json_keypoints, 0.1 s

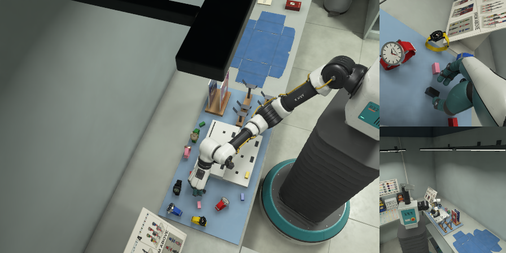R 547 -403 63, 0 0 -100, 98 18 0, 32, tips 15 23 124, 24 70 125, 6 71 125, -10 40 66, -21 39 60. Base. Camera 870 -93 1397, -34 -36 -87, -63 77 -7
{"arm": {"points": [546.6, -402.6, 182.6, 521.6, -407.6, 62.5, 572.6, -398.4, 62.7], "thumb": [15.2, 23.4, 124.1], "index": [23.7, 69.7, 125.4], "middle": [6.1, 70.8, 125.0], "ring": [-9.7, 40.1, 66.0], "little": [-21.1, 38.7, 59.8]}, "base": [0.0, 0.0, 0.000]}

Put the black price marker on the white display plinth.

{"arm": {"points": [546.5, -402.9, 170.4, 521.7, -408.0, 50.4, 572.0, -398.3, 50.5], "thumb": [15.5, 24.4, 124.1], "index": [23.6, 68.9, 125.4], "middle": [6.1, 70.2, 125.0], "ring": [-9.7, 40.1, 65.9], "little": [-20.8, 38.6, 59.9]}}
